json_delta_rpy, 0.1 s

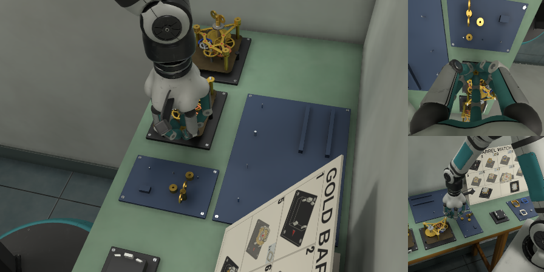R 502 -85 80, 0 0 -100, -17 98 0, 10, tips 0 -13 146, 12 -4 146, 8 10 146, -8 11 146, -13 -4 146. Base. Camera 421 -609 711, 14 61 -78, 95 -30 -6

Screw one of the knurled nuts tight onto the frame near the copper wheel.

{"arm": {"position": {"x": 5.7, "y": 5.4, "z": 3.5}, "rotation": {"roll": 0.2, "pitch": -0.1, "yaw": 10.7}, "grip": 0.00, "middle": {"middle_x": -1.0, "middle_y": 1.1, "middle_z": 0.4}}}
